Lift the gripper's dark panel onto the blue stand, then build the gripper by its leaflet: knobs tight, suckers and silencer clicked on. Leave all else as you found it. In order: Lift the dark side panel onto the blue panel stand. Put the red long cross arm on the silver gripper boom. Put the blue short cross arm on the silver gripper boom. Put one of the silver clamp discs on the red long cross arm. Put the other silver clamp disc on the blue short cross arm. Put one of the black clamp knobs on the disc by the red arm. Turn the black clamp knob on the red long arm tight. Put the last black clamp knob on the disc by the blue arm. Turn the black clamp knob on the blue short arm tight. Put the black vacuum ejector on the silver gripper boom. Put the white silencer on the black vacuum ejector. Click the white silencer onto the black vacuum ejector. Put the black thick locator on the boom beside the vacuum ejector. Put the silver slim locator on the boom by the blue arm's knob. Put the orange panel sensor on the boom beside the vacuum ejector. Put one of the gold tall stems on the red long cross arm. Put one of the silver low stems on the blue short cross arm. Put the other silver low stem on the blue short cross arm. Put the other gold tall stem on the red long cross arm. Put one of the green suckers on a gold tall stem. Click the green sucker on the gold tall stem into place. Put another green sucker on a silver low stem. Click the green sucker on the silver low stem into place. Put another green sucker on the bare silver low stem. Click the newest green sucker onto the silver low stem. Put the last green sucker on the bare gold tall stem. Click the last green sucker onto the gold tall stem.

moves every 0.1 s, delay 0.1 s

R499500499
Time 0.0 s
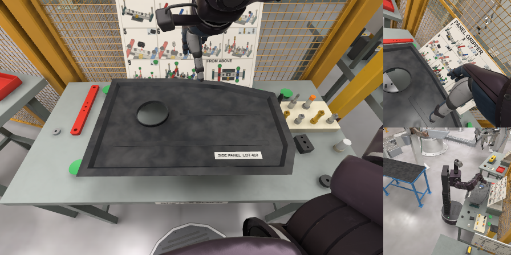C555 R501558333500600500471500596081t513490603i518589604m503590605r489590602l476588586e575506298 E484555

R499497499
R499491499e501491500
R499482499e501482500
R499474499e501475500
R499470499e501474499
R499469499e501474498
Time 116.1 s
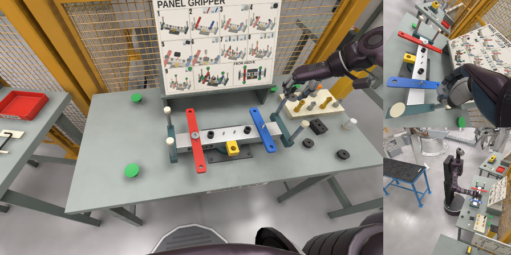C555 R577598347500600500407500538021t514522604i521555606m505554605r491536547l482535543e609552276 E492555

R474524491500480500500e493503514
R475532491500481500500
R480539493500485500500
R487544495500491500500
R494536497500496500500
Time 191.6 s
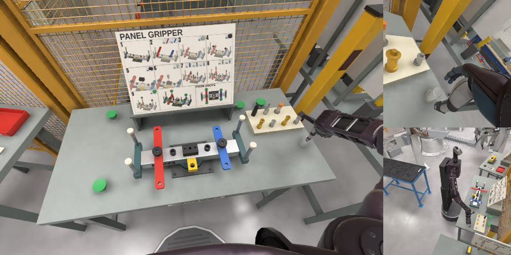C555 R627656349500600500583500555052t513507604i520572605m506571605r492534555l482533550e602569284 E492555

hold
R498510501t500505500i499495500m500495500
R499520503501500500500
R499526502t500505500i500495500m500495500
R499522501t500504500i500495500m500495500
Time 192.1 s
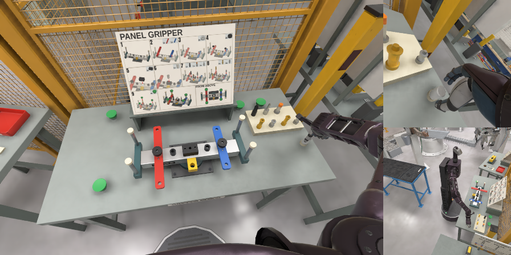C555 R627660350500600500583500555046t513510604i520568605m506568605r492534555l482533550e600572286 E492555

R499514499t500504500i500495500m500495500
Rt500504500i500495500m500495500
Rt500504500i500495500m500495500
Rt500504500i500495500m500495500
Rt500504500i500495500m500495500
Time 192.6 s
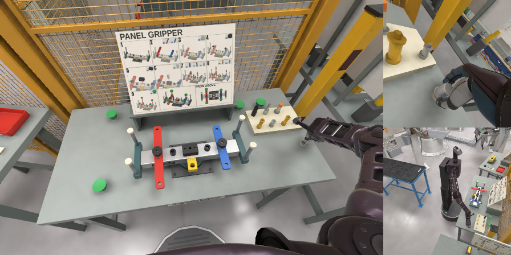C555 R627667350500600500583500555031t513516604i520560605m506560605r492534555l482533550e596577287 E492555

Rt500504500i500495500m500495500
Rt500504500i500495500m500495500
Rt500505500i500495500m500495500
Rt499500500i500494500m500497500
Rt500505499i500498499m500498499
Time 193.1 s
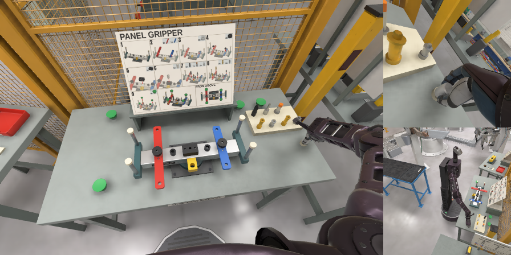C555 R627667350500600500583500555021t513520605i520554606m506554606r492534555l482533550e596577287 E492555

Rt501513497i499496498m499495498r500500498l500500498
Rt502520494i499494497m499493496
Rt502519494i498492497m499492496r500500497
Rt502519494i498490497m500491496l501500498
Rt502518495r500500498
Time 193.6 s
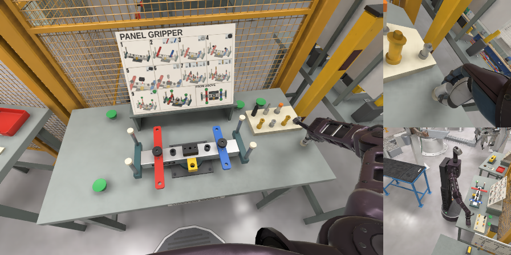C555 R627667350500600500583500555018t513522604i520554605m505553605r492534553l482533548e596577287 E492555

R497488499r500500498l501500498
R492468499500498500500r500500498l500500498e518474490
R482455497500494500500e525464482
R468455494500489500500r500500498l500500498e524466479
R455464492500486500500e518475480
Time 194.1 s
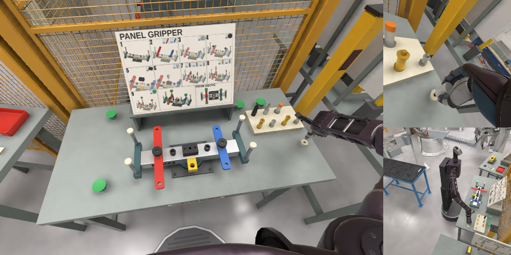C555 R622655349500600501581499559019t513522604i520553605m505553605r492534550l482533545e601569284 E492555

R447472492500483500500
R445478492499482500500
R445482492499482501500r500501499l500501499
R443484492499481501500
R443484492500481500500
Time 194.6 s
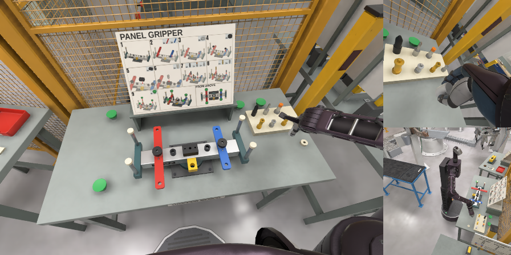C555 R597643346500600500561499579019t513522604i520553605m505553605r492534548l482534544e608561276 E492555

R443484492500481500500
R443484492500482500500r500501499l500501499
R444485492500482501500e495497510
R444485492499481500500
R444484492499481500500
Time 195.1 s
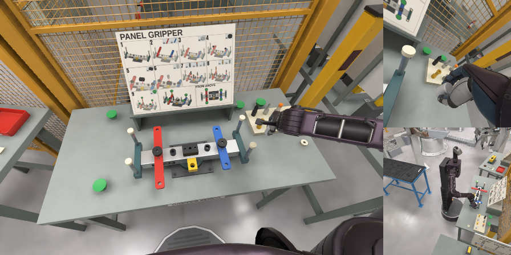C555 R570635342501600501533499594019t513522604i520553605m505553605r492535547l482535543e607560278 E492555

R443484491500481500500
R444485491500482501500
R445485492500482500500e484499523
R444484492500482500500
R444484492500482500500
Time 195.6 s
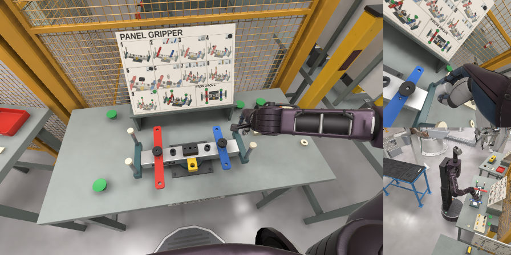C555 R543628338501600501502499600019t513522604i520553605m505553605r492535547l482535543e602560287 E492555

R444485492500481500500
R444486492500481500500
R443490492500481500500e469497529
R443496491500482500500
R447509492500483500500
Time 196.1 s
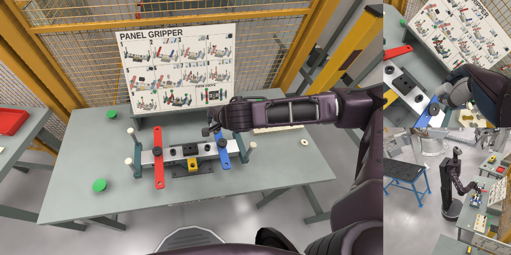C555 R516622334501600501471499596019t513522604i520553605m505553605r492535547l482535543e589560301 E492555

R454525493500485500500
R467538495500489501500
R481544496500494501500e482526504
R493537498
R498521499500499500500
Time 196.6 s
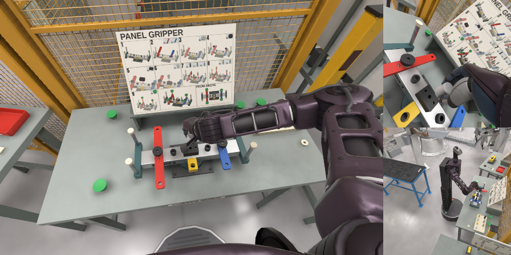C555 R499636331501600501453499588019t513522604i520553605m505553605r492535547l482535543e575568308 E492555

R500506499
hold
hold
hold
R499502498501500501500
R499505497502500501500
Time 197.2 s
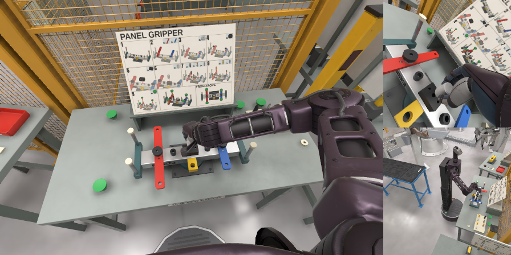C555 R499639331501600501452499588019t513522604i520553605m505553605r492535547l482535543e574571308 E492555

R500507497502500501500
R500506497502500501500
R500504498
R499502498501500500500
hold
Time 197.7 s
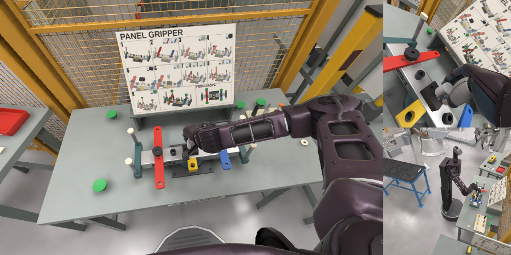C555 R499642331499600504452496588019t513522604i520553605m505553605r492535547l482535543e574574307 E492555

hold
hold
R499500500
R498502500499500499500
R498504500
R499505500
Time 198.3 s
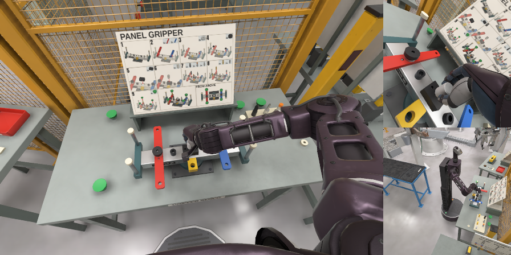C555 R499643331499600504453496588019t513522604i520553605m505553605r492535547l482535543e574574307 E492555

R500504499
hold
R499500499
hold
hold
R499502499
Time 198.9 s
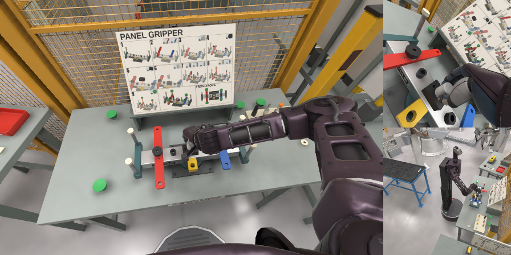C555 R499644331500600503452497588019t513522604i520553605m505553605r492535547l482535543e573575307 E492555

R499504499
hold
hold
hold
Rt500510498i499495499m500496499
Rt500499500i500499500m500499500
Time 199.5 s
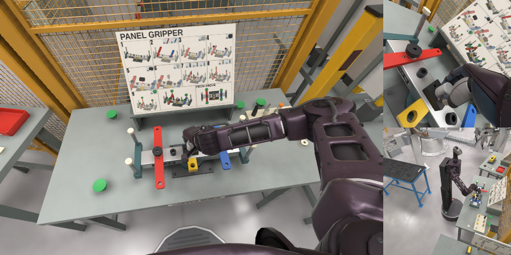C555 R499645331500600503452497588019t513522604i520553605m505553605r492535547l482535543e573576307 E492555

R499499499t500498500i500502500m500502500
R499497499t500496500i500504500m500504500
R499491500498500500500t500491500i500512500m500512500r500500501l500500501
R499485501497500500500m500512500r500499505l500498504
R499480500497500499500t500496500m500508500r500499504l500499503
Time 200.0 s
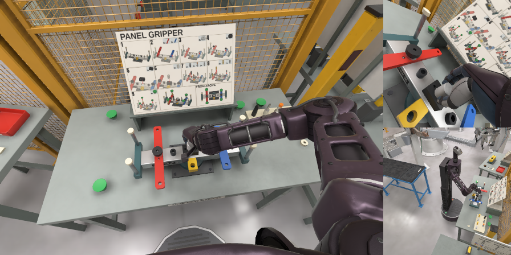C555 R499644331500600502453498588029t512517605i520559606m505558605r492535547l482535543e573575307 E492555

R501480496i500502500m500502500l501498503e504485503
R505484489r500500502l501499504e508489499
R508491483e511494496
R507499483
R504505489r500500502
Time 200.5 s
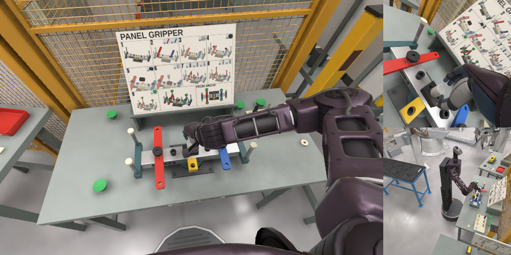C555 R501637328500600500452500588040t512513605i520566606m505566605r492534552l482532549e576570307 E492555

R501509495500500500500
R500510498
R499510499r500500502
R500513499m500501500
R500514499i500501500
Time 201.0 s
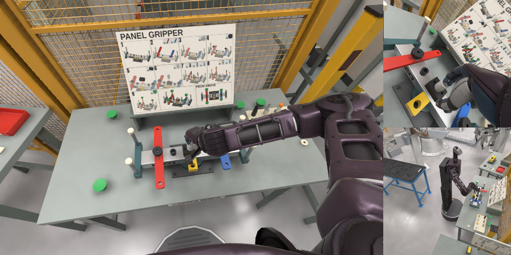C555 R502639325500600501452500588040t512513605i520565605m505565605r492534554l482532550e577572306 E492555

R501512499
R500507499m501502501
R500502499
R499496500i501501501m501502502
R498492503
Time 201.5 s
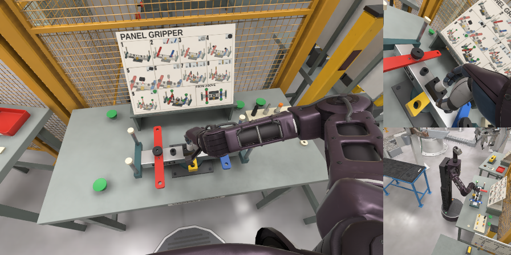C555 R502639325499600501453498588040t512513605i520565605m505565605r492534556l482532550e577573306 E492555

R493493511
R490498517m500499500
R490507515i499499500m499499499e489500506
R494513509e492504503
R497520502e494509500
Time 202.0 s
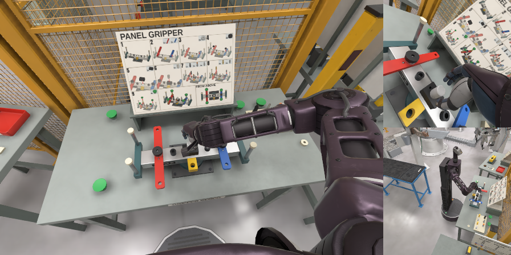C555 R499638330500600500453501588041t512513605i520566606m506566606r492534556l482532550e574571308 E492555

R499521499
R500515499
hold
R499501499
hold
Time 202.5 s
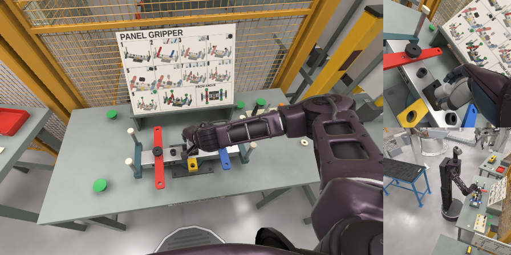C555 R499646331500600500453500588040t512513605i520565606m505566605r492534556l482532550e572575308 E492555

hold
Rt501505500i500494500m500495500
hold
Rt500505500i500494500m500495500
Rt500505500i500494500m500495500
Rt500504500i500494500m500495500
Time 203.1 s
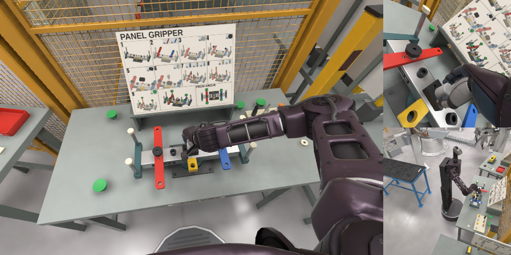C555 R499646331500600500453500588030t513518605i520559606m505561605r492534556l482532550e572575308 E492555

Rt500505500i500494500m500495500
Rt500499500i500493500m500495500
Rt500499500i500497500m500495500
Ri500499499m500495500
Rm500495500
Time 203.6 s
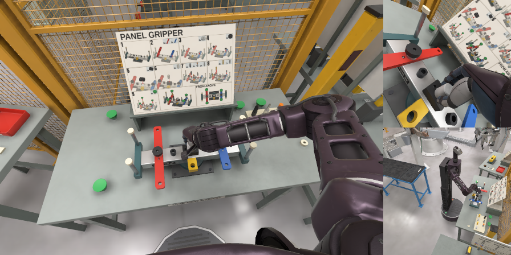C555 R499646331500600500453500588022t512518605i520553606m505553605r492534556l482532550e572575308 E492555

Rt500506499i500495499m500499499
Rt501513497i499492498m500497498r499500498l500501499
Rt501514497i499492498m500496497l500500498
R499500499r500500497
Rt501512497l501500498
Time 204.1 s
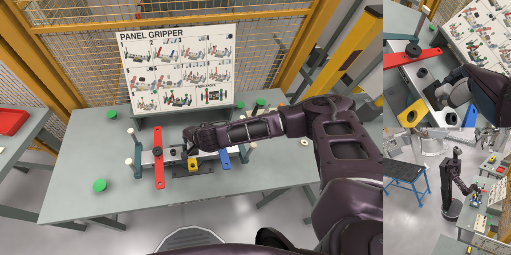C555 R499646331500600500453500588019t513520605i520551606m505552605r491534554l482533549e572575308 E492555

Rr500500498l501501498
Ri499492498r500500498
R499499499r500500498l500500498
hold
Rr500500498l500500498
R499498499
hold
R499497499r500501498l500501499
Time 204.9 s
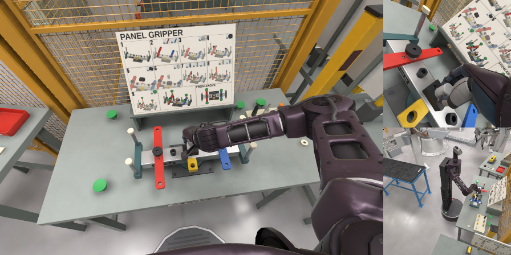C555 R499646331500600500453500588019t513520604i521551606m505552605r492534550l482533544e572575308 E492555

R500496499
hold
hold
R499499499i498492497m500496499r499501499l500501499
hold
hold
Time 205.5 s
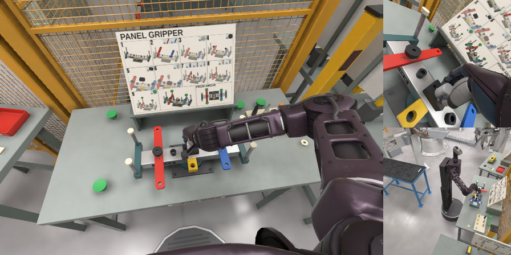C555 R499645331500600500453500588019t513520604i521551606m505552605r492535547l482535543e573574308 E492555

R499502499t501511498
R499504499
R499504499t502510498r500501500
Rm500497499
Ri498493498
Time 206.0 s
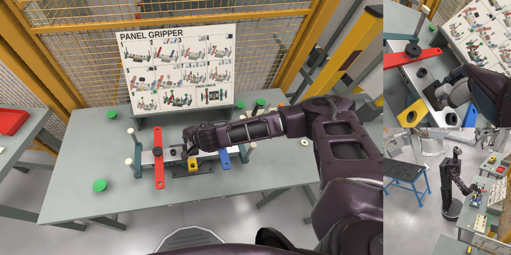C555 R499646331500600500453500588019t513520605i521551606m505552605r491536547l482535542e572575308 E492555

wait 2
Rt501505499i499496499m500498499
R499499499t500499500i501500500m500499500
Rt500498500i500502500m500502500
Rt500496500i500504500m500504500
Rt500491499i500514499m500513499r500500501l500499501
Rt500493500i500512500m500512500r500498505l500498504
Rt500498500m500508500r500499503l500499503
Rt500502500i499502500m500502500r500498505l501498503
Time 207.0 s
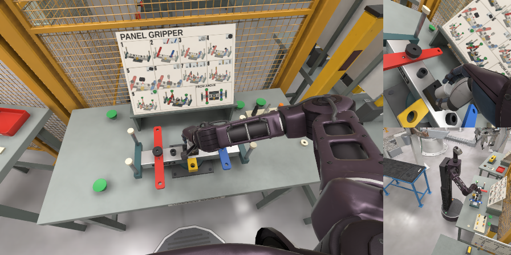C555 R499646331500600500453500588039t512512604i521563606m505563605r491536549l482534544e572575308 E492555

Rr500499504l501499504
Rr500499504
R499492499r500500502
R499480499r500500501l500500501
R500470499
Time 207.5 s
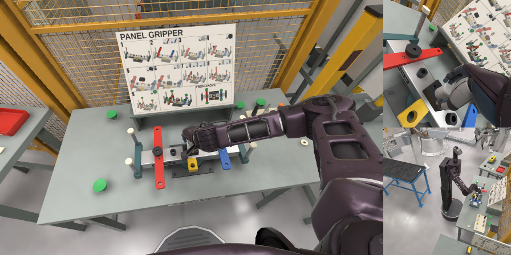C555 R499645331500600500453500588039t512514604i520565606m505565605r491534555l482532549e573575308 E492555

R500466499l500500501e506478504
R500473499
R498485499
hold
hold
